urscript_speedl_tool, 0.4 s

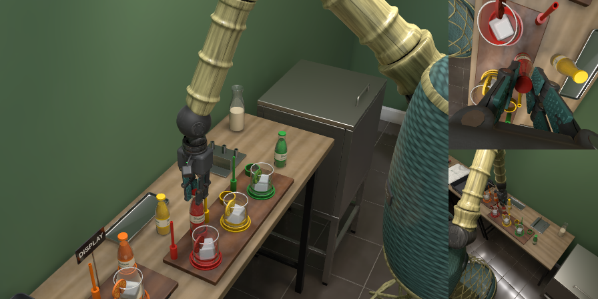R -76 934 1140, 0 100 0, -87 0 50, 22. Base. Camera 1946, 0 57 82, 100 0 0

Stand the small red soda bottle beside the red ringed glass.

speedl(in_tool([-0.015, -0.003, 0.009, 0.00, 0.00, 0.00]), a=5)
rq_move(224)
set_base([0.000, 0.000, 0.000])
